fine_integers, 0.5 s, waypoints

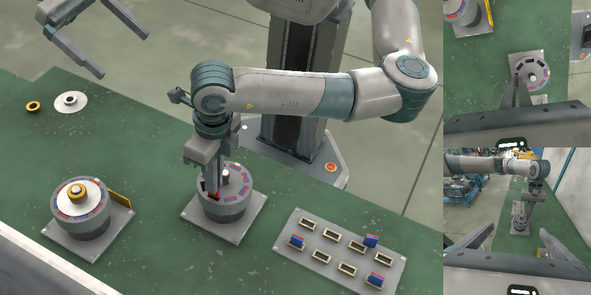R 627 -100 319, -4 86 -51, 100 1 -5, 128. L 694 167 144, 0 0 -100, -100 -5 0, 9. Camera 1182 503 936, -55 -36 -75, -55 84 0
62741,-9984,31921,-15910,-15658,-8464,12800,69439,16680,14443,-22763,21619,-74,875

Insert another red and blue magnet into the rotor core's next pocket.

62760,-9907,31919,-15906,-15663,-8477,12800,69422,16708,13408,-22681,21754,51,0
